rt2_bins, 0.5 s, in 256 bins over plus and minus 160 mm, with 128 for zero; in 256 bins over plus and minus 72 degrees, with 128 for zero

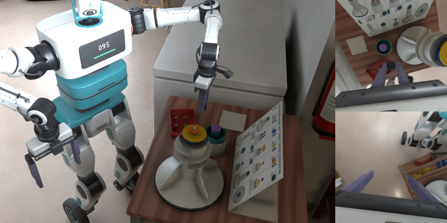R 357 -362 978, 0 0 -100, 0 100 0, 128. L 462 227 977, 0 0 -100, 39 -92 0, 30. Base. Camera 1111 -635 1881, -53 54 -66, 70 71 2

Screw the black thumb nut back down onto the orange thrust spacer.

0 128 128 128 128 128 128 0 169 59 176 128 128 165 255 128 128 128
